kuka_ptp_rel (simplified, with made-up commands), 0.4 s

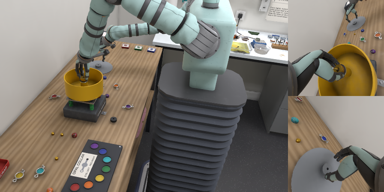R joints 34 44 -34 70 62 -53 24, 573 -330 56, 0 0 -100, 98 18 0, 50, tips 13 8 105, 18 71 106, 3 70 105. L joints 120 30 -147 99 18 -4 129, 497 92 189, -10 7 -99, -79 60 12, 22, tips 13 -22 104, 18 -56 105, 3 -57 105. Torso joints 343. Base. Camera 99 1081 822, 10 -82 -57, -98 -17 7

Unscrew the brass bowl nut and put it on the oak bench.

R: PTP_REL {A1 0.01, A2 -0.04, A3 -0.01, A4 -0.10, A5 0.01, A6 0.06, A7 -0.08}
R: GRIP(50.4)
L: PTP_REL {A1 2.41, A2 -5.23, A3 1.97, A4 2.34, A5 49.84, A6 -21.96, A7 -1.34}
L: GRIP(7.3)
L: SET_middle({middle_x -0.7, middle_y -1.0, middle_z -0.1})
